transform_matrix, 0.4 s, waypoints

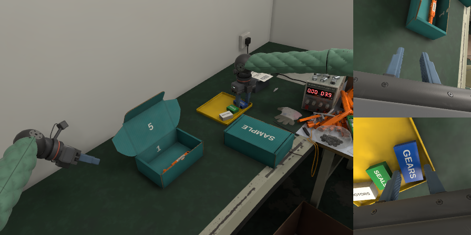R 870 -594 778, 0 0 -100, -20 -98 0, 45. L 909 162 906, -19 -69 -70, -94 -8 34, 32. Base. Camera 158 338 1557, 65 -48 -59, -65 -76 -10
right matrix: 0.980 -0.200 -0.003 0.870 -0.200 -0.980 0.004 -0.594 -0.004 -0.003 -1.000 0.778; gripper: 0.045
left matrix: 0.294 -0.937 -0.190 0.909 -0.718 -0.085 -0.691 0.162 0.631 0.340 -0.697 0.906; gripper: 0.032
base: 0.000 0.000 0.000

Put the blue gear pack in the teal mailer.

right matrix: 0.980 -0.201 0.004 0.870 -0.201 -0.980 0.004 -0.594 0.004 -0.005 -1.000 0.769; gripper: 0.039
left matrix: 0.294 -0.937 -0.191 0.909 -0.717 -0.085 -0.692 0.162 0.632 0.340 -0.697 0.906
